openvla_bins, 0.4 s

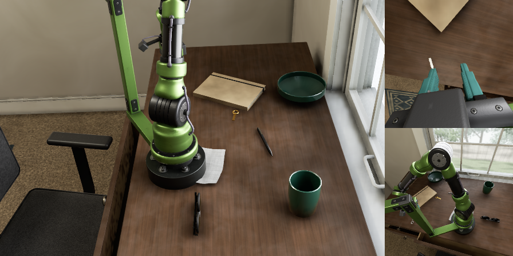R -61 -170 1615, 7 79 60, 39 53 -75, 44. Camera 950, -7 -79 -61

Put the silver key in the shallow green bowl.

93 150 171 129 129 129 119
